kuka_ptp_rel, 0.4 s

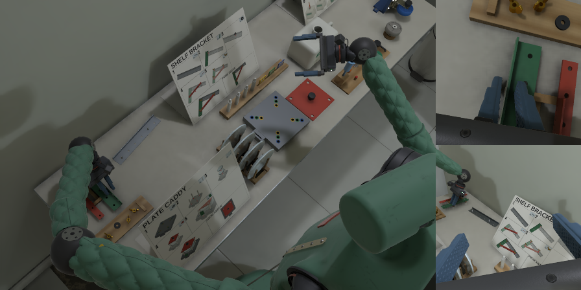R joints -16 40 36 128 95 -62 123, 575 -484 447, 72 63 -29, 69 -64 35, 110. L joints 75 25 -114 62 110 -81 33, 799 197 35, -51 0 -86, 0 100 1, 18. Torso joints 894. Base. Camera 202 462 1649, 24 -38 -89, -72 -69 10

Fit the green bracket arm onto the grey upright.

L: PTP_REL {A1 -0.09, A2 -0.08, A3 0.02, A4 -0.15, A5 0.00, A6 -0.09, A7 -0.03}
L: GRIP(0.3)
